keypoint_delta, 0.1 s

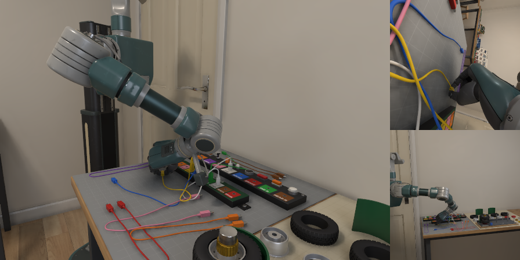R -87 280 681, -9 69 72, -99 0 -13, 0, tips 15 36 124, 16 58 126, 6 44 67, -10 40 60, -21 40 54. Base. Camera 293, 1 21 98, 100 -3 0

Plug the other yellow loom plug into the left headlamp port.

R500489500t501509497i501491497m500500498r500502499l500501500 B500500500
